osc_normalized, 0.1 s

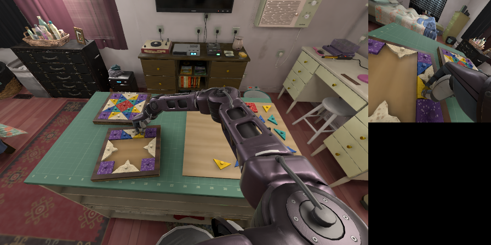R 588 -49 888, -16 20 -97, 78 62 0, 2, tips 13 27 105, 14 47 106, 5 37 61, -8 33 54, -18 33 49. Base. Head -28 48. Camera 114 -33 1423, 59 -32 -74, -47 -88 0

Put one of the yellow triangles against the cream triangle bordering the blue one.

[0.001, 0.000, 0.003, 0.000, 0.000, 0.000, 0.73, 0.000, -0.028, -0.003, -0.003, 0.033, -0.004, 0.000, 0.000, 0.000, 0.000, 0.000, 0.000, 0.000, 0.000, 0.000, 0.000, 0.000, 0.000, 0.000, 0.000]
